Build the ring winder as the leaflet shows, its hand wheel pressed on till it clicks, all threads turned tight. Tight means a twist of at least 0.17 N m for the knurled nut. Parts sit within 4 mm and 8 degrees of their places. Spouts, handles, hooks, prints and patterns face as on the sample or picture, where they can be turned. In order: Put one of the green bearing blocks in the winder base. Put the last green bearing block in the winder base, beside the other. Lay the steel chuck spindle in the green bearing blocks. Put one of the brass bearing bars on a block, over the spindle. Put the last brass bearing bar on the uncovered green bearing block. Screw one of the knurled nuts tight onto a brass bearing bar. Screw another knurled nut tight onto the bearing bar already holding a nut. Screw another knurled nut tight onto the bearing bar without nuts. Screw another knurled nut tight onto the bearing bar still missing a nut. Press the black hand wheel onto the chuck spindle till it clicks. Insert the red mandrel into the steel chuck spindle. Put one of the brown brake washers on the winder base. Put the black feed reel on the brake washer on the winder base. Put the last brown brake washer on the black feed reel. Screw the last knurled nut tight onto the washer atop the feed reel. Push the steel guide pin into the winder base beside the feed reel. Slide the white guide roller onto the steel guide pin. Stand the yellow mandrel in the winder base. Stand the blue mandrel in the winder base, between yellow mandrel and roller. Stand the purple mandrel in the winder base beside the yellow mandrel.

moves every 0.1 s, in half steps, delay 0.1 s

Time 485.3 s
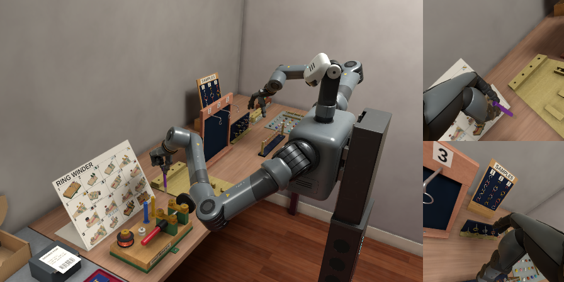C528 R568716740499600500449500586096t517489622i529604624m506605625r487540567e660643685 L460726606501600500575500434000t516466623i524445625m506456564r486458556e512706509

L495494405498502499500
L495500415
L495508441498500499500
L498516473
L498516493
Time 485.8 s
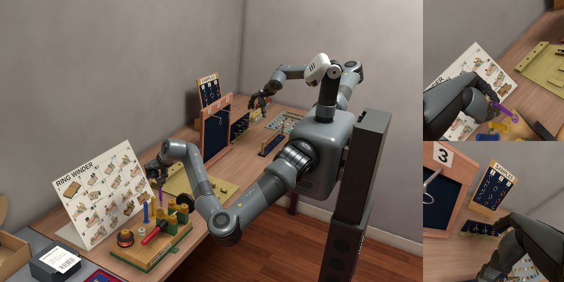C528 R568716739499600500449500586096t517489622i529604624m506605625r487540567e660643685 L458726582501600500574499433000t516466623i524445625m506456564r486458556e520703491

hold
hold
hold
L501500498
hold
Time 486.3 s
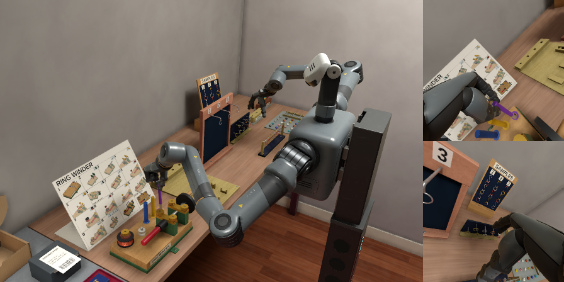C528 R568716740499600500449500586096t517489622i529604624m506605625r487540567e660643685 L458728581501600500574499433000t516466623i524445625m506456564r486458556e521703490

hold
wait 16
Lt506485495
hold
L501500498505500504500
L503498500508500509500
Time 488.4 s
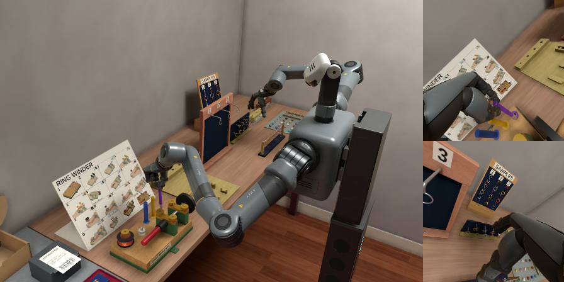C528 R568717740499600500449500586096t517489622i529604624m506605625r487540567e660643685 L458728581501600500574499433000t517466623i524445625m506456564r486458556e521703490

L503502500508500509500
L501506498
L500510500
L500512500
L500512500
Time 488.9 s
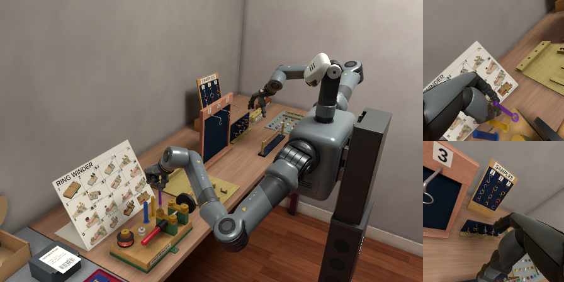C528 R568716740499600500449500586096t517489622i529604624m506605625r487540567e660643685 L458730581496600505574506433000t517466623i524445625m506456564r486458556e524705488

L500500500
hold
L498500499
hold
hold
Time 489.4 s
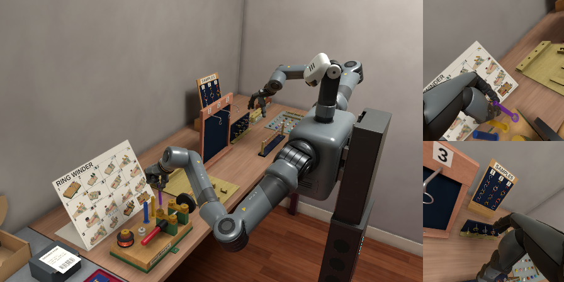C528 R568717740499600500449500586096t517489622i529604624m506605625r487540567e660643685 L458729581497600505574506433000t517466623i524445625m506456564r486458556e524705488

hold
hold
Lt504486495i499516493
hold
hold
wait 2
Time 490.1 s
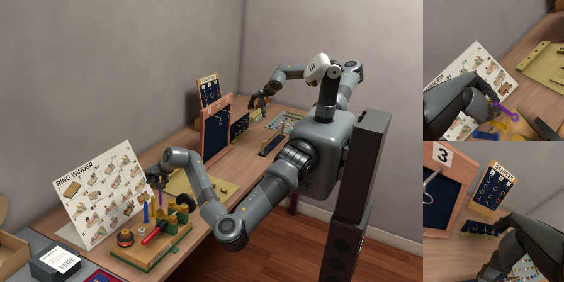C528 R568716740499600500449500586096t517489622i529604624m506605625r487540567e660643685 L458729581497600505574506433000t517466623i524445625m506456564r486458556e524705488

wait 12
Lt503485496i499514494
hold
hold
L500498500
L500496500
L500494500500500503500
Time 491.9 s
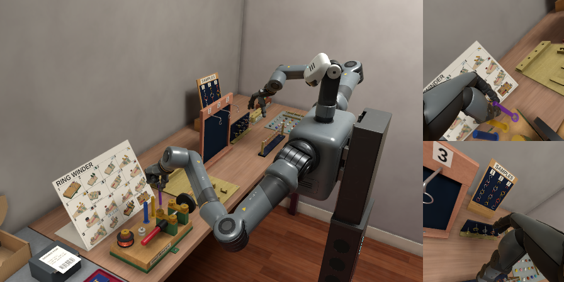C528 R568716740499600500449500586096t517489622i529604624m506605625r487540567e660643685 L458729581497600504574506433000t516466624i524445625m506456564r486458556e524705488

L501494498501500506500
L501502498
L498508499
L500512500
L500512500
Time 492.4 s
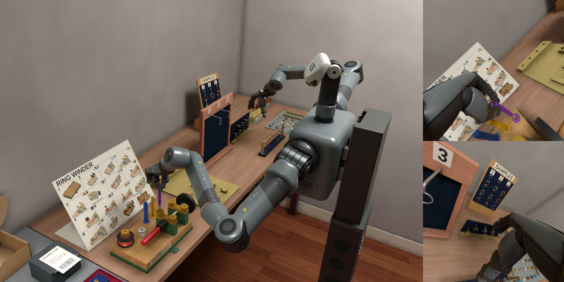C528 R568716740499600500449500586096t517489622i529604624m506605625r487540567e660643685 L458729581494600505574508433000t516466624i524445625m506456564r486458556e525706487

L500500500
hold
hold
hold
L501500498
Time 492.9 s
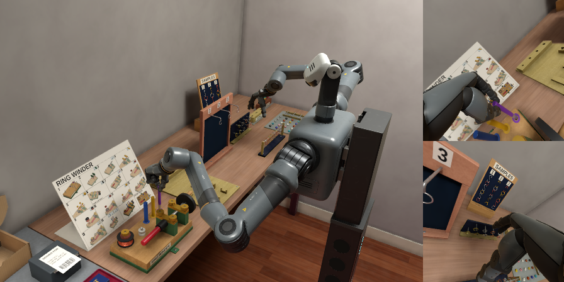C528 R568717740499600500449500586096t517489622i529604624m506605625r487540567e660643685 L458729581494600505574508433000t516466624i524445625m506456564r486458556e525706487

hold
hold
hold
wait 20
L500498500
L500496500
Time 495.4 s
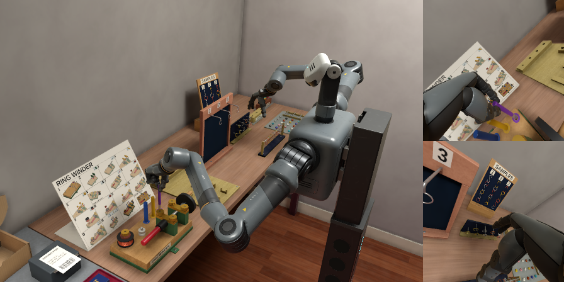C528 R568716740499600500449500586096t517489622i529604624m506605625r487540567e660643685 L458729581494600505574508433000t516466624i524445625m506456564r486458556e525706487

L502494501497500500500
L502496501496500499500
L500502500
L500508500
L500512500
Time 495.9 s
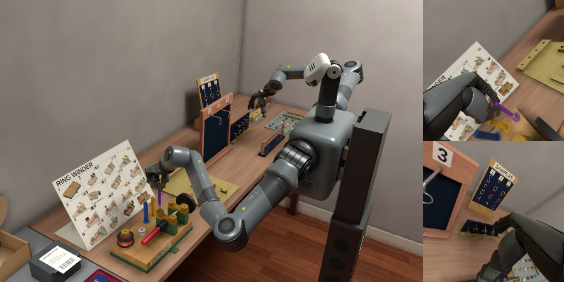C528 R568717740499600500449500586096t517489622i529604624m506605625r487540567e660643685 L458729581495600503574506433000t516466624i524445625m506456564r486458556e524705488

L501512498
L500500500
Lt505485495
hold
hold
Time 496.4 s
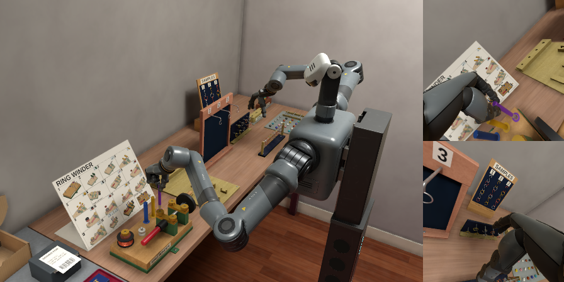C528 R568717740499600500449500586096t517489622i529604624m506605625r487540567e660643685 L458730581495600503574506433000t517466624i524445625m506456564r486458556e524705488

hold
hold
L501498498
hold
hold
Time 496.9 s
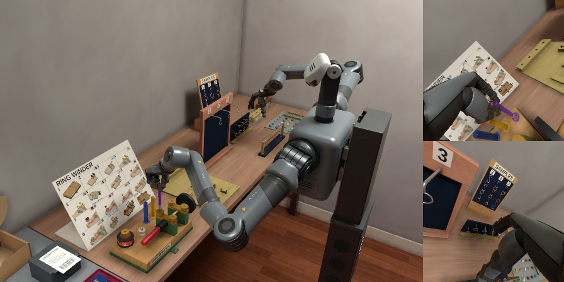C528 R568716740499600500449500586096t517489622i529604624m506605625r487540567e660643685 L458730581495600503574506433000t517466623i524445625m506456564r486458556e524705488

hold
hold
hold
hold
hold
L500500500
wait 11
L500498500
L500496500
L500494500
L501494498503500500500
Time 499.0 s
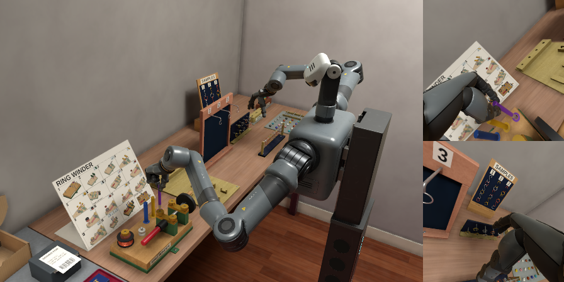C528 R568716740499600500449500586096t517489622i529604624m506605625r487540567e660643685 L458729581495600503574506433000t517466623i524445625m506456564r486458556e524705488

L501498498
L501506498
L500508500
L500506500
hold
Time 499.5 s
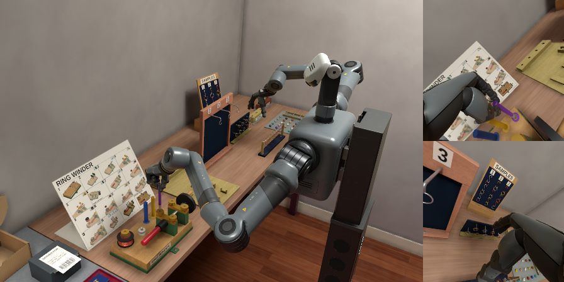C528 R568716740499600500449500586096t517489622i529604624m506605625r487540567e660643685 L459730581495600504574507433000t517466623i524445625m506456564r486458556e525706487

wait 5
L500500500
L500502500
L500504500
L500506500
L500506500
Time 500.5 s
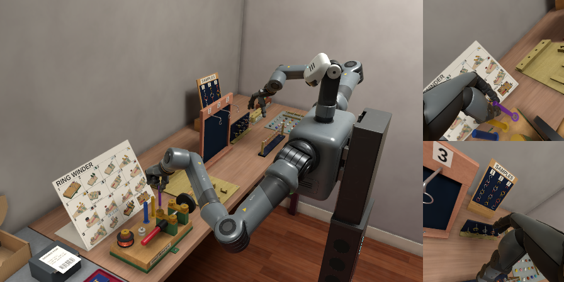C528 R568716740499600500449500586096t517489622i529604624m506605625r487540567e660643685 L458731581495600504574507433000t517466623i524445625m506456564r486458556e525706487

L500504500
L500504500
L500504500
L501504498
L501504498
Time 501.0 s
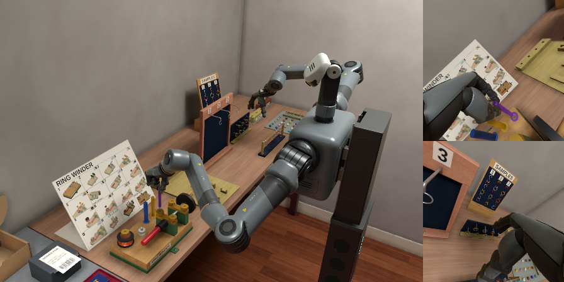C528 R568716740499600500449500586096t517489622i529604624m506605625r487540567e660643685 L458732581495600504574507433000t517466623i524445625m506456564r486458556e525706488

L500504500
L500504500
L500504500
L500504500
L500506500
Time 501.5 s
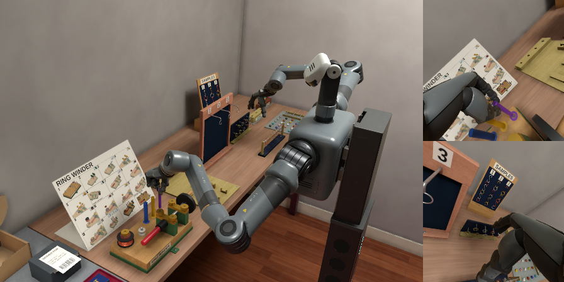C528 R568716740499600500449500586096t517489622i529604624m506605625r487540567e660643685 L458733581495600504574507433000t517466623i524445625m506456564r486458556e526707487

hold
L500504500
L500504500
L500504500
L500504500
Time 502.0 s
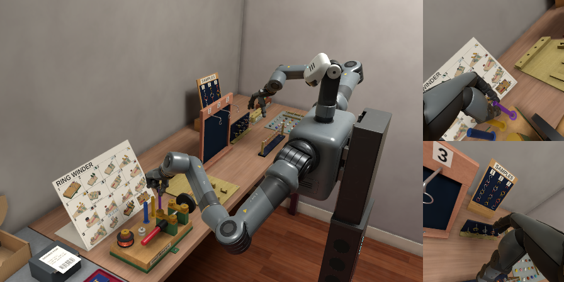C528 R568716740499600500449500586096t517489622i529604624m506605625r487540567e660643685 L458735581495600504574507433000t517466623i524445625m506456564r486458556e526707487

L500504500
L500504500
L500504500
L501504498
L501504498
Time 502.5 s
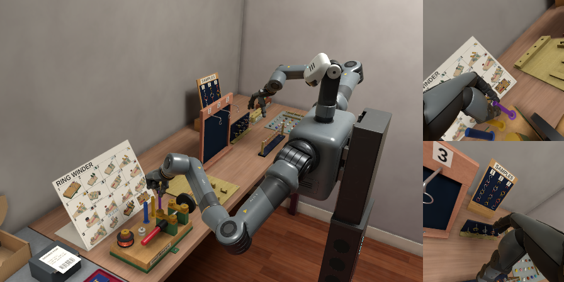C528 R568716740499600500449500586096t517489622i529604624m506605625r487540567e660643685 L458736581495600504574507433000t517466623i524445625m506456564r486458556e526708488

L500504500
L500504500
L500506500
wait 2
L498504499
L500502500
hold
L500500500
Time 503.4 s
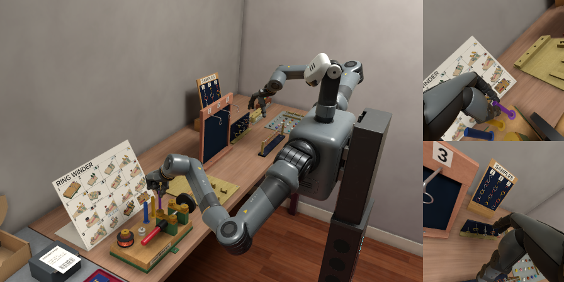C528 R568717740499600500449500586096t517489622i529604624m506605625r487540567e660643685 L458737581495600504574507433000t517466623i524445625m506456564r486458556e527708488

L501498498
hold
hold
L498496499
L498498499
hold
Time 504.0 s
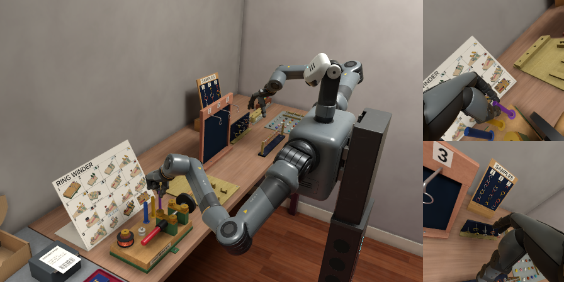C528 R568716740499600500449500586096t517489622i529604624m506605625r487540567e660643685 L458736581495600504574507433000t517466623i524445625m506456564r486458556e527708487

L500504500
L500506500
L501506498
L501506498
hold
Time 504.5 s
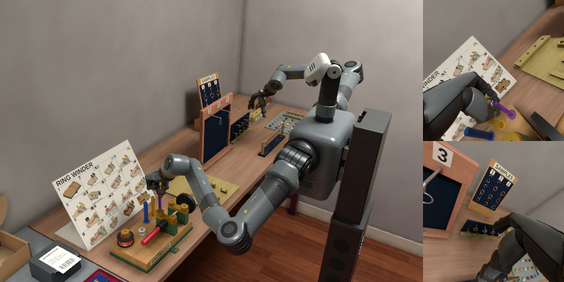C528 R568716740499600500449500586096t517489622i529604624m506605625r487540567e660643685 L458737581494600504574507433000t517466623i524445625m506456564r486458556e527708487

L497504500
L497502500
L497502500
L499500502
L500500503
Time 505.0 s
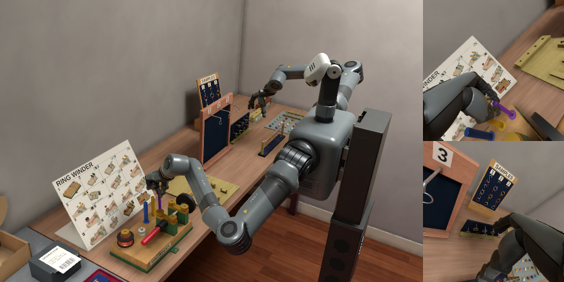C528 R568717740499600500449500586096t517489622i529604624m506605625r487540567e660643685 L458736581495600504574507433000t517466623i524444625m506456564r486458556e527708488

L502500501
L503496502
L503498502
L500502500
hold
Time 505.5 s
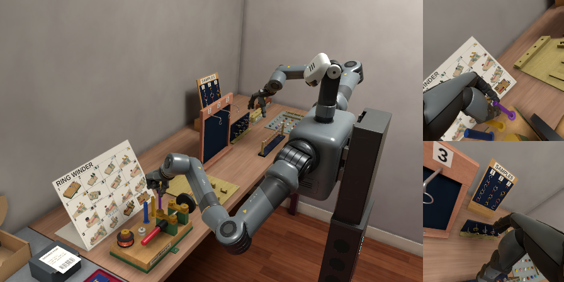C528 R568716740499600500449500586096t517489622i529604624m506605625r487540567e660643685 L458736582495600504574507433000t517466623i524444625m506456564r486458556e526708488

L500504500
hold
L500506500
Lt503486495
L501502498
L504500498
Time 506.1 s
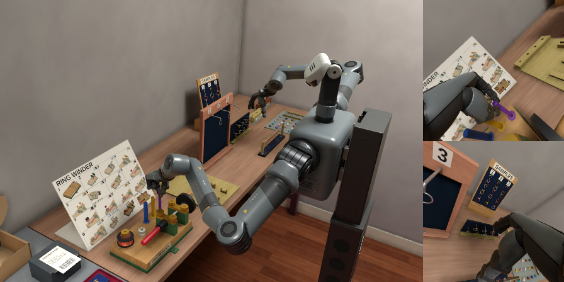C528 R568716740499600500449500586096t517489622i529604624m506605625r487540567e660643685 L458737581494600504574507433000t516466623i524445625m506456564r486458556e527708488

hold
L501500498
L501498496
L501500498
L500502500
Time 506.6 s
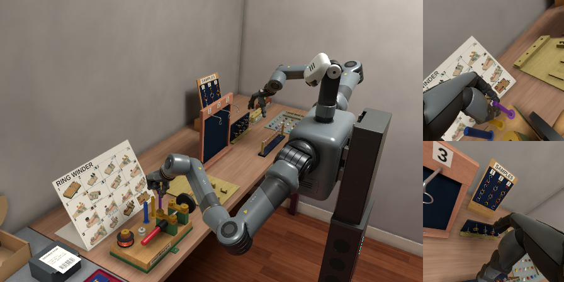C528 R568717740499600500449500586096t517489622i529604624m506605625r487540567e660643685 L459736581495600504574507433000t516466623i524445625m506456564r486458556e527708487

L499504502
L500506500
hold
L500504500
L500502497
L499500494
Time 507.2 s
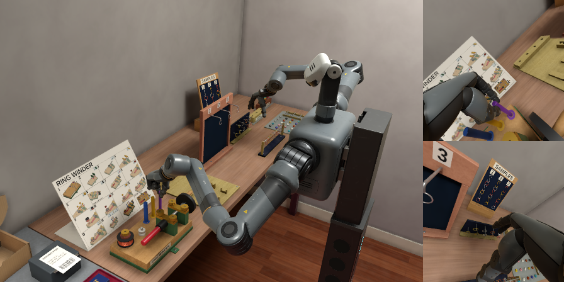C528 R568716740499600500449500586096t517489622i529604624m506605625r487540567e660643685 L459737581494600504574507433000t516466623i524445625m506456564r486458556e527708487

hold
L498498499
hold
L498502499
hold
L501504498
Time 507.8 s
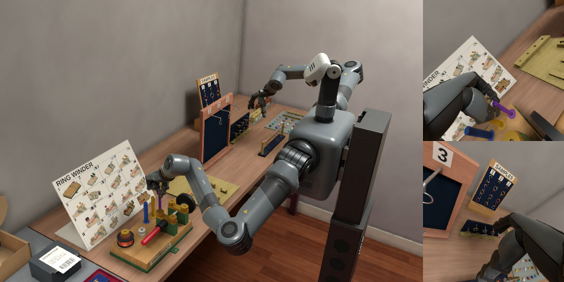C528 R568717740499600500449500586096t517489622i529604624m506605625r487540567e660643685 L459737580495600504574507433000t516466623i524445625m506456564r486458556e527708487

L501506498
L502506501
L500504500
L498502499
L496502499t505486496
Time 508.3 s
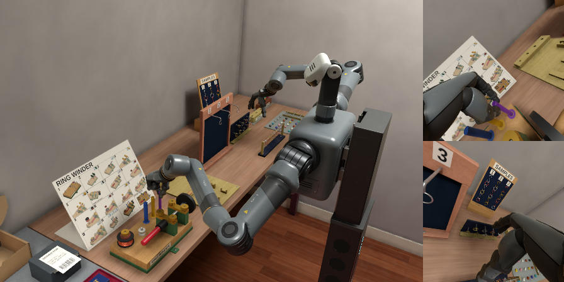C528 R568716740499600500449500586096t517489622i529604624m506605625r487540567e660643685 L459737581494600504574507433000t516466623i524445625m506456564r486458556e527708487

L496500499
L496498499
L497500500
hold
L500496503
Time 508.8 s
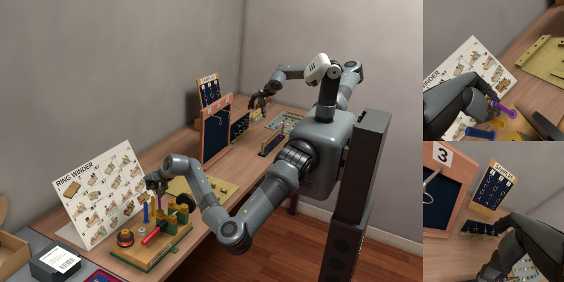C528 R568717740499600500449500586096t517489622i529604624m506605625r487540567e660643685 L458736580495600504574507433000t517466623i524445625m506456564r486458556e527708487

L500498503
L499502502
L497504500
L500504500
hold
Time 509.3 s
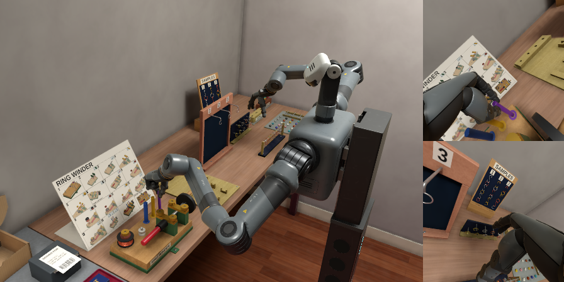C528 R568716740499600500449500586096t517489622i529604624m506605625r487540567e660643685 L458736581495600504574507433000t517466623i524445625m506456564r486458556e526708488

L501506498
L498504499
L499502502
L500502503
L502500501
L500498503
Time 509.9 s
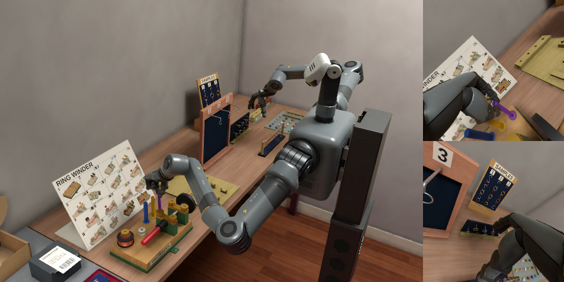C528 R568716740499600500449500586096t517489622i529604624m506605625r487540567e660643685 L458737581495600504574507433000t517466623i524445625m506456564r486458556e526708488

L502500501
L500502500
L500504500
hold
L501504498
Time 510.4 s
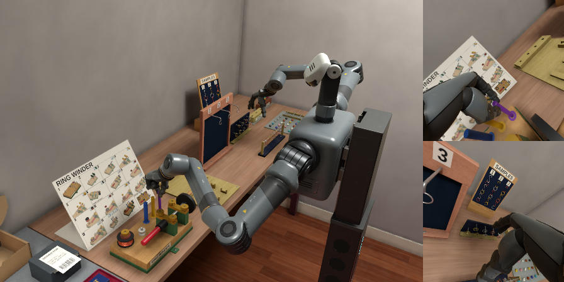C528 R568716740499600500449500586096t517489622i529604624m506605625r487540567e660643685 L458737582495600504574507433000t517466623i524445625m506456564r486458556e526708488

L498504499
L500502500
L503500502
hold
L503498500
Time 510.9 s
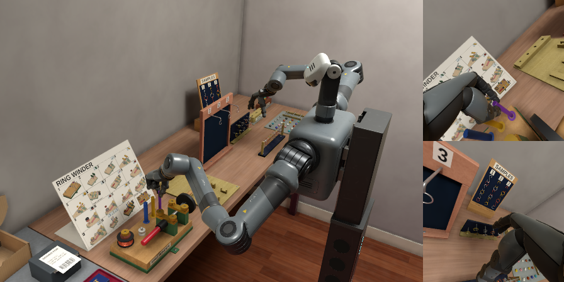C528 R568716740499600500449500586096t517489622i529604624m506605625r487540567e660643685 L458736582495600504574507433000t517466623i524445625m506456564r486458556e526708488

L503498500
L502502501
hold
L500504500
L500506500
L498506499
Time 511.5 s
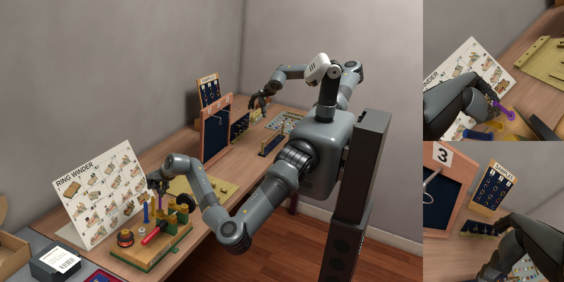C528 R568716740499600500449500586096t517489622i529604624m506605625r487540567e660643685 L459737582494600504574507433000t517466623i524445625m506456564r486458556e526708488

L500504497
L501502498
L503502500
L501500498
L502498497
L502500497
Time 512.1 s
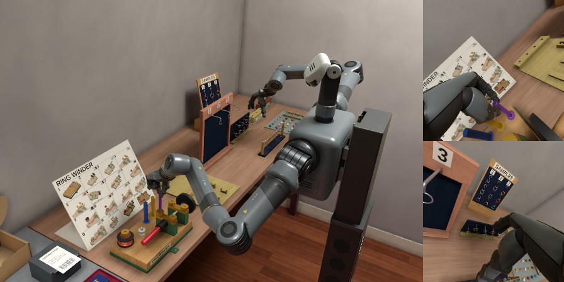C528 R568717740499600500449500586096t517489622i529604624m506605625r487540567e660643685 L459736581495600504574507433000t517466623i524445625m506456564r486458556e527708488

hold
L500502500
L500504500
hold
L500504500
hold
L498502499
L500500497
